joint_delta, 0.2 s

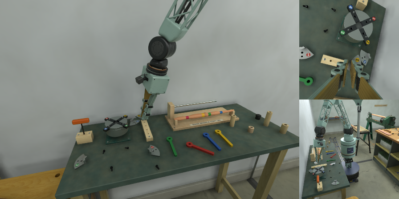R joints 43 31 113 0 18 -53, 604 -543 962, 22 -21 -95, 14 -96 25, 9. Torso joints 75. Base. Camera 699 93 1325, -17 -90 -40, -98 21 -4

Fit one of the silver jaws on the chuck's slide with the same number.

R480510448485549690491 B500500500
